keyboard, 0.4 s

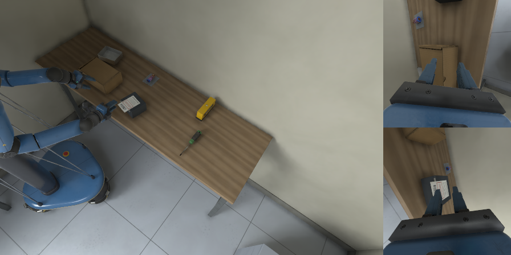R -337 1107 786, 42 35 84, 27 -93 25, 28. L -502 1118 941, 51 74 43, -56 67 -49, 50. Base. Camera 1251, 9 86 51, 100 -10 0

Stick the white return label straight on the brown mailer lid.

R> d4 f26 w3 i3 l3
